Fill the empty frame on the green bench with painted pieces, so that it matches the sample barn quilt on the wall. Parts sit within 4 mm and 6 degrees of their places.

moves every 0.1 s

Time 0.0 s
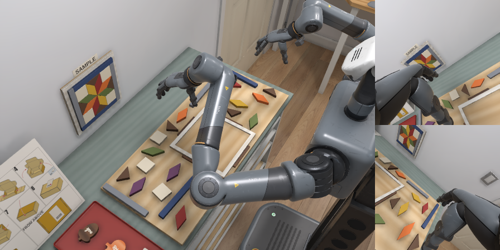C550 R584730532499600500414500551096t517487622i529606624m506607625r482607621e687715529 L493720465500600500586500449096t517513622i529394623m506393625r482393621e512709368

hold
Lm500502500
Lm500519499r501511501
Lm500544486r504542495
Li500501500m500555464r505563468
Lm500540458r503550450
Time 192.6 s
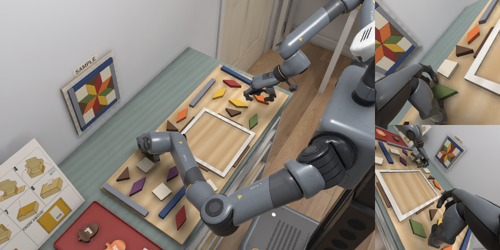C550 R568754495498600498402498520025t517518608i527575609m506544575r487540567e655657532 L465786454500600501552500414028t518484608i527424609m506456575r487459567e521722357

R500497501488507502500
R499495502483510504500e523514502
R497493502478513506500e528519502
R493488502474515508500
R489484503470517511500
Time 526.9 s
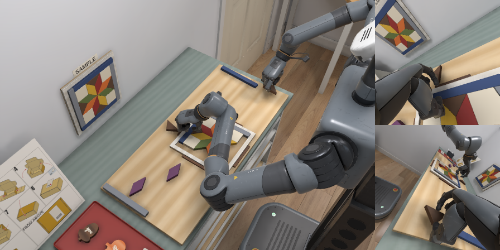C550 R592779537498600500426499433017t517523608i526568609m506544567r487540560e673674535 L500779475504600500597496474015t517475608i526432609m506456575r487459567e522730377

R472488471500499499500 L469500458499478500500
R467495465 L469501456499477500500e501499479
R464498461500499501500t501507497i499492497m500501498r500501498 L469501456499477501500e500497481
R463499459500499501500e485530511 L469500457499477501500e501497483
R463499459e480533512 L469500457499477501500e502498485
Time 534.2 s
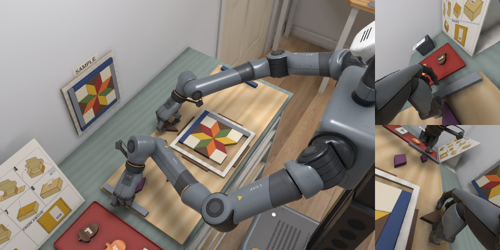C550 R480787486499600501416499446018t517522608i526569609m506544575r487540567e587723511 L445782402500600501544499590015t517475608i526432609m506456575r487459567e522726361

R501500500i500498500
Rt500500499i500498499
Rt501502498i500498498m500500498r500500498
R500500500m500500497r500500497
R500497500t501504499i500496499m500500497r500500497
R500494500t500503500m500500497r500500497
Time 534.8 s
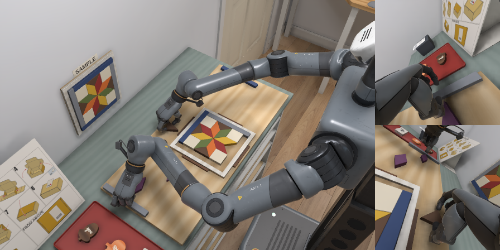C550 R480787486499600501416500446017t518523607i526568608m506544572r487540564e587723512 L445782402500600501544499590015t517475608i526432609m506456575r487459567e522726361

R500486500t500504500i500495499m500500497r500500497
R501481500t500505499i499494498m500500497
R507479498500504500500t500506498i499493498m500500497r500501498
R515482494500509499500
R527487489500516499500t501507497i499492497m500500497r500501497e524504523
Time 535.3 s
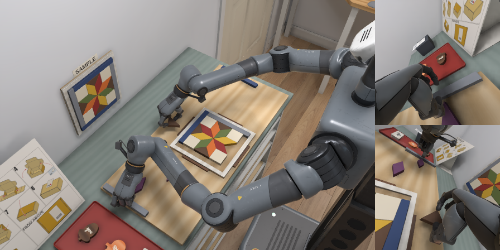C550 R483778485499600501412500452016t517523608i526568609m506544567r487541560e591722517 L445782402500600501544499590015t517475608i526432609m506456575r487459567e522726361

R536491485499522500500
R543496481499526500500
R547499479500529500500t502507498m500501498r500501498
R548500479500530500500
R548500480500530499500
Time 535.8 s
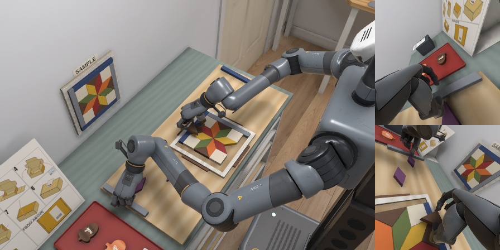C550 R505775475499600501400499498017t517523608i526568609m506545564r486542557e607732524 L445782402500600501544499590015t517475608i526432609m506456575r487459567e522726361

R548501479500530499500
R548501479500530499500e512523486
R548503480500531499500e509523482
R547505480501530499500e507524477
R540508483501525499500e506523476
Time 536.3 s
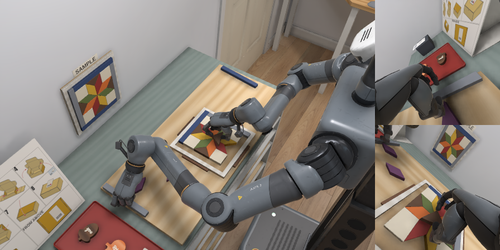C550 R531776464499600501414499551017t517523608i526568609m506545564r486542556e615746516 L445782402500600501544499590015t517475608i526432609m506456575r487459567e522726361

R531509486501520499500e505518479
R521509491501513498500
R512507495500507498500
R505505498500503499500
hold
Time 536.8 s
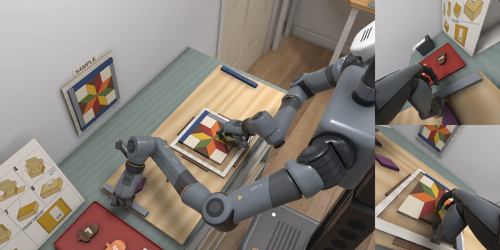C550 R541780459499600501427499569017t517523608i526568609m506545564r486542556e617751509 L445782402500600501544499590015t517475608i526432609m506456575r487459567e522726361

hold
hold
hold
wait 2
R501501499502501499500
R501502498503502498500 L500500500
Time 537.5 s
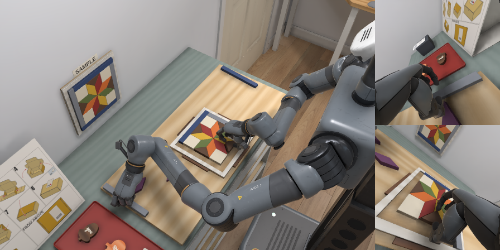C550 R541780459501600503428498570017t517523608i526568609m506545564r486542556e617752509 L445782402500600501544499590015t517475608i526432609m506456575r487459567e522726361

R500507498 L498504501
R500511500 L497507501500500499500
R500510502500500499500 L498508502
R500506502 L499507501
R499503501 L500506500
